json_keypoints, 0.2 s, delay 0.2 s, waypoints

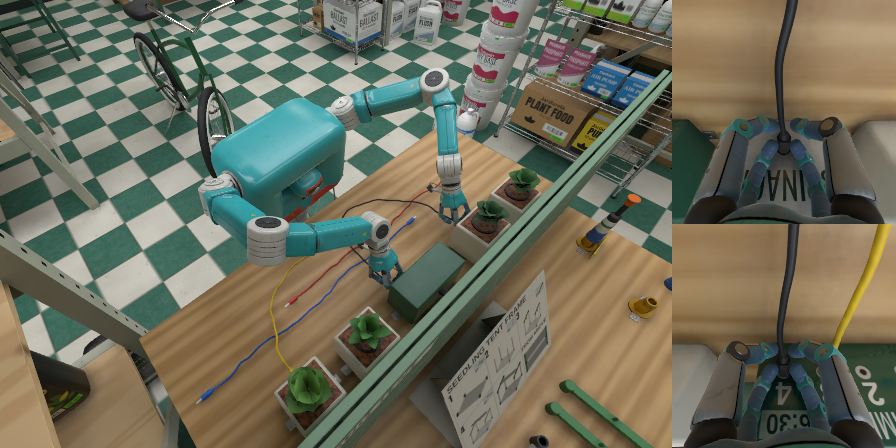R 542 -57 874, 37 -3 -93, 71 66 26, 23, tips 0 -18 123, 16 0 122, 0 18 123, -19 0 123. L 564 277 873, 38 -3 -92, -60 75 -27, 23, tips 0 18 122, 17 0 122, 0 -18 122, -18 0 122. Base. Camera 770 -479 1791, -43 41 -80, 72 69 -3
{"right": {"points": [497.7, -53.1, 985.7, 526.8, -71.2, 868.8, 557.0, -43.2, 879.7], "thumb": [0.0, -18.1, 122.5], "index": [16.3, 0.0, 122.5], "middle": [0.0, 17.8, 122.8], "ring": [-18.6, 0.0, 122.8]}, "left": {"points": [518.7, 281.0, 984.3, 551.2, 293.3, 867.4, 577.3, 260.7, 879.3], "thumb": [0.0, 18.3, 122.4], "index": [16.5, 0.0, 121.9], "middle": [0.0, -18.5, 122.5], "ring": [-18.3, 0.0, 122.2]}, "base": [0.0, 0.0, 0.000]}

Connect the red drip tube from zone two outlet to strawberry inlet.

{"right": {"points": [495.1, -53.1, 987.8, 520.0, -74.8, 869.3, 558.1, -39.5, 883.1], "thumb": [0.0, -23.2, 122.8], "index": [23.2, 0.0, 123.0], "middle": [0.0, 23.6, 122.9], "ring": [-22.9, 0.0, 122.9]}, "left": {"points": [516.0, 281.0, 986.4, 545.6, 296.8, 868.2, 577.2, 257.3, 882.5], "thumb": [0.0, 22.6, 123.8], "index": [22.9, 0.0, 123.2], "middle": [0.0, -23.1, 123.5], "ring": [-23.4, 0.0, 123.7]}, "base": [0.3, 0.0, 0.000]}
